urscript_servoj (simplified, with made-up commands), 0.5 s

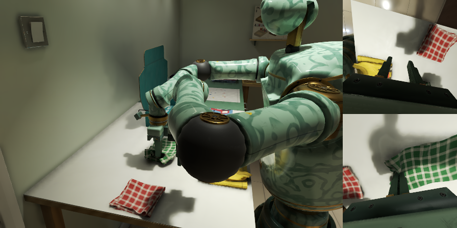R joints 103 1 -101 75 120 -93 101, 526 54 816, 0 3 -100, 1 -100 -3, 2. L joints 110 56 -93 136 -121 108 136, 383 207 895, -1 0 -100, 100 1 -1, 42. Torso joints 212. Base. Camera 284 767 1266, 24 -90 -37, -97 -26 0
right: servoj([1.7955, 0.0114, -1.7561, 1.3060, 2.0877, -1.6208, 1.7636])
right: rq_move(250)
left: servoj([1.9226, 0.9809, -1.6295, 2.3736, -2.1035, 1.8833, 2.3649])
left: rq_move(157)
set_torso([0.212])
set_base([0.000, 0.000, 0.0000])

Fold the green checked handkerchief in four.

right: servoj([1.8024, 0.0309, -1.7430, 1.3271, 2.0930, -1.6160, 1.7612])
right: rq_move(255)
set_base([0.000, 0.000, 0.0002])
